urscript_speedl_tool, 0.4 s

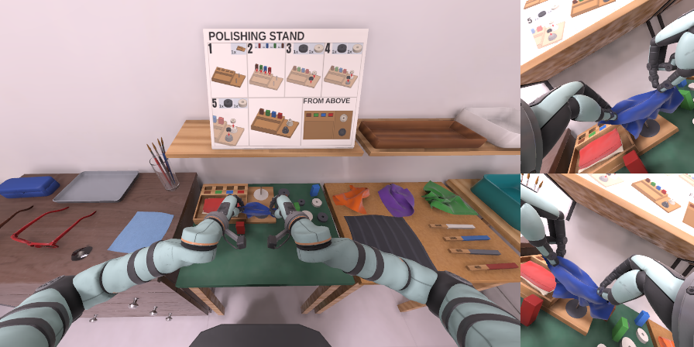R 38 470 325, -38 83 42, 0 -45 89, 0, tips 14 34 103, 14 45 103, 6 38 53. L -60 468 324, 34 84 42, 1 45 -89, 0, tips 13 -37 105, 13 -48 106, 5 -38 53. Base. Head 0 37. Camera 642, 0 69 72, 100 0 0

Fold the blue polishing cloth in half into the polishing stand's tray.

speedl(in_tool([-0.076, -0.033, 0.045, 0.34, 0.00, 0.13]), a=5) # right
rq_move(254) # right
set_thumb([0.000, 0.000, 0.000]) # right
set_index([0.000, 0.000, 0.000]) # right
set_middle([0.000, 0.000, 0.000]) # right
speedl(in_tool([0.026, 0.033, 0.083, -0.34, 0.00, -0.13]), a=5) # left
rq_move(254) # left
set_thumb([0.000, 0.000, 0.000]) # left
set_index([0.000, 0.000, 0.000]) # left
set_middle([0.000, 0.000, 0.000]) # left
set_base([0.000, 0.000, 0.000])
set_head([0.00, 0.00])
